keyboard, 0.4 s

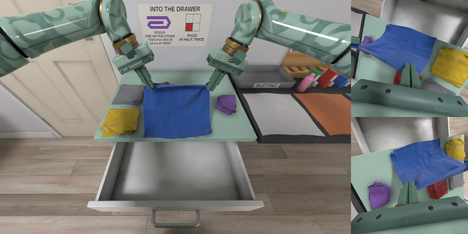R 126 286 394, -34 94 -8, -94 -34 1, 2. L -90 273 389, 36 93 -8, -93 34 -15, 2. Base. Head 0 49. Camera 1193, 0 75 66, 100 0 0

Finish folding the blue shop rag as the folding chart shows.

R> f10 w17 i4 e1 L> f10 w18 i4 q1 x2
